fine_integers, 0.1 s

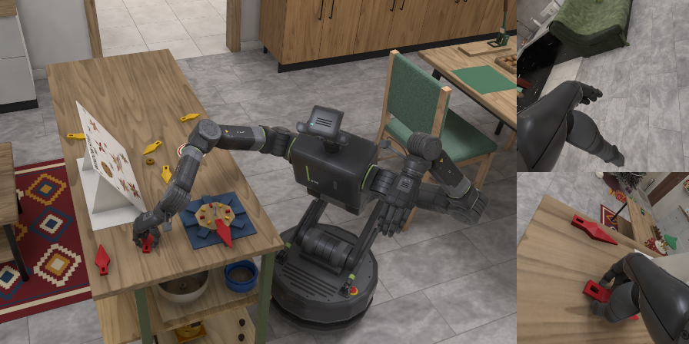R 742 -353 795, 0 0 -100, 56 -83 0, 16, tips 15 25 125, 15 67 126, 7 44 74, -10 40 66, -21 39 59. L 460 328 1082, 0 0 -100, -100 0 0, 96, tips 15 12 123, 21 -106 124, 4 -106 125, -13 -107 122, -28 -104 102. Base. Camera 1586 548 2103, -67 -39 -63, -54 84 5
74157,-35251,79531,30023,9190,41,1567,1506,2479,12451,1537,6706,12585,655,4385,7406,-965,4038,6582,-2103,3941,5929,45952,32774,108242,22198,-22197,-3,9600,1504,1211,12305,2105,-10572,12421,398,-10625,12529,-1253,-10688,12156,-2813,-10440,10220,0,0,0

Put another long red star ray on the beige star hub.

74139,-35255,79459,30036,9197,26,890,1506,2979,12451,1537,6006,12585,652,4388,7419,-966,4039,6558,-2172,3943,5883,45973,32746,108226,22196,-22196,-17,9600,1504,1202,12308,2110,-10566,12423,397,-10619,12530,-1254,-10691,12154,-2814,-10437,10222,-3,-1,2
